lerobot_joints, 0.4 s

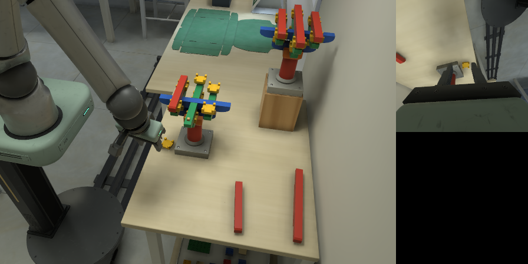R joints 28 20 13 130 27 36 -117, 413 -27 883, 5 35 -94, -98 19 2, 44. Torso joints 485. Base. Camera 658 -592 1524, -14 70 -70, 98 20 1
{"j1.pos": 28.2, "j2.pos": 19.6, "j3.pos": 13.5, "j4.pos": 130.1, "j5.pos": 27.3, "j6.pos": 36.5, "j7.pos": -116.9, "grip.pos": 40, "t1.pos": 485.1, "forward.pos": 0.0, "left.pos": 0.0, "turn_left.pos": 0.0}

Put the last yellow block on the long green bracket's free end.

{"j1.pos": 28.4, "j2.pos": 27.5, "j3.pos": 20.2, "j4.pos": 135.9, "j5.pos": 37.3, "j6.pos": 21.1, "j7.pos": -122.8, "grip.pos": 40, "t1.pos": 485.2, "forward.pos": 0.0, "left.pos": 0.0, "turn_left.pos": 0.0}
